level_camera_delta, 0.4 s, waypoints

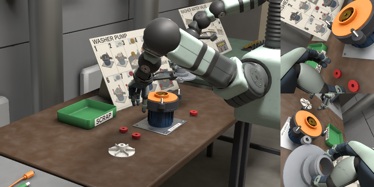R 171 467 1744, 0 100 -1, -87 0 -49, 36, tips 13 14 105, 20 63 105, 5 63 105, -9 36 47. L 17 527 1459, 1 100 0, 38 0 -93, 55, tips 13 -6 105, 20 -73 106, 5 -73 105, -8 -33 53. Base. Camera 643, 1 32 95, 100 -3 0

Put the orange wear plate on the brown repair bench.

R526571555500500500485t502521495i499489497m500489497r500500500 L536454560500530500506t500504500i501497500m500497500r499500502 B500500500
